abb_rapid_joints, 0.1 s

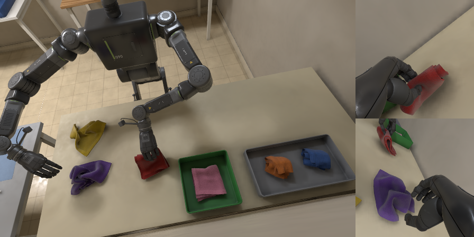R joints 55 64 -55 64 126 -64 -75, 521 -419 127, 14 21 -97, 53 81 26, 39, tips 15 20 124, 21 74 125, 4 74 125, -12 75 121, -28 77 109. L joints 79 21 -105 101 20 -76 101, 527 26 80, 27 1 -96, -96 -2 -27, 6, tips 18 -41 121, 21 -63 126, 4 -62 125, -13 -57 122, -27 -57 109. Torso joints 325. Base. Camera 824 210 910, -50 -2 -87, 14 99 -10
T_ROB_R: MoveAbsJ [54.9,64.1,-55.0,64.1,125.6,-63.9,-75.3], vmax, fine, tool0;
T_ROB_R: g_MoveTo 39.0;
T_ROB_R: Set_thumb [15.2,19.9,124.0];
T_ROB_R: Set_index [21.2,73.9,125.4];
T_ROB_R: Set_middle [4.1,73.9,124.7];
T_ROB_R: Set_ring [-12.4,74.9,121.5];
T_ROB_R: Set_little [-27.5,77.0,109.4];
T_ROB_L: MoveAbsJ [78.6,21.1,-105.2,100.6,19.6,-75.9,100.6], vmax, fine, tool0;
T_ROB_L: g_MoveTo 5.9;
T_ROB_L: Set_thumb [18.2,-41.5,121.5];
T_ROB_L: Set_index [21.4,-63.0,125.8];
T_ROB_L: Set_middle [3.8,-61.7,125.5];
T_ROB_L: Set_ring [-12.9,-56.7,122.2];
T_ROB_L: Set_little [-27.5,-57.5,108.9];
Set_torso [325.4];
Set_base [0.0,0.0,0.0];

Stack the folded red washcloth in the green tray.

T_ROB_R: g_MoveTo 39.1;
T_ROB_R: Set_thumb [15.3,19.8,124.0];
T_ROB_R: Set_index [21.2,74.5,125.3];
T_ROB_R: Set_middle [4.0,74.5,124.8];
T_ROB_R: Set_ring [-12.4,75.4,121.4];
T_ROB_R: Set_little [-27.5,76.9,109.4];
T_ROB_L: MoveAbsJ [78.9,21.1,-104.9,100.6,19.9,-75.9,100.3], vmax, fine, tool0;
T_ROB_L: g_MoveTo 0.0;
T_ROB_L: Set_thumb [18.7,-63.8,110.5];
T_ROB_L: Set_index [19.6,-43.6,118.5];
T_ROB_L: Set_middle [4.4,-52.6,121.1];
T_ROB_L: Set_ring [-12.8,-54.7,121.3];
T_ROB_L: Set_little [-27.5,-57.4,108.9];
